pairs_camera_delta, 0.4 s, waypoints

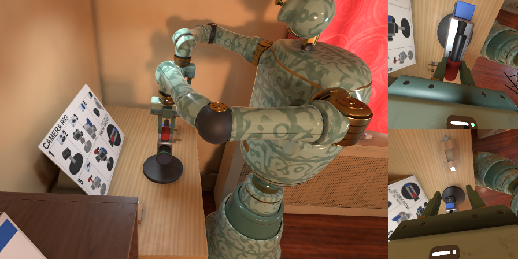R -65 -165 1019, -13 81 57, 99 8 12, 60. L -103 1 866, -13 82 56, 99 7 12, 30. Base. Camera 734, 13 -81 -57

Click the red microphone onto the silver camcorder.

R: position x=+0 y=+0 z=+0 | L: position x=-1 y=+3 z=+2 rotation rx=+0.1 ry=+0.0 rz=+0.1 grip=-30 | base forward=+0 left=+0 turn_left=+0.0
